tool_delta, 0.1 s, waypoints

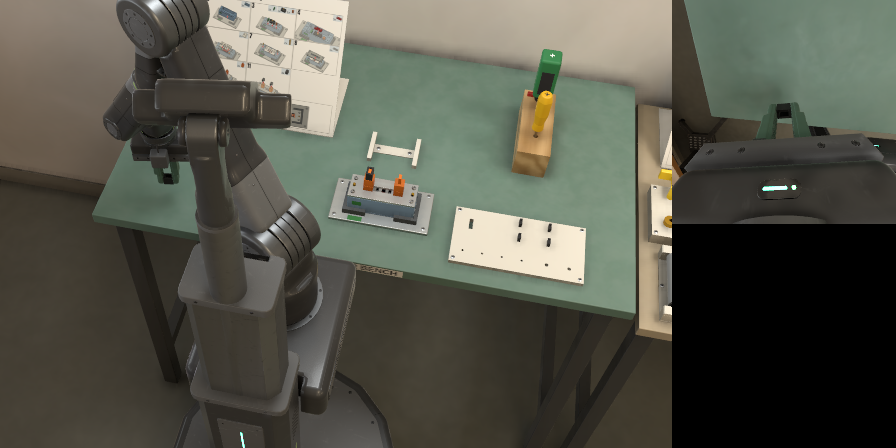R -318 1353 1121, 0 100 0, 100 0 0, 19. Base. Camera 1432, 1 80 60, 100 -2 0

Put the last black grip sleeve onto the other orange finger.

R499521447499500509481 B500500500
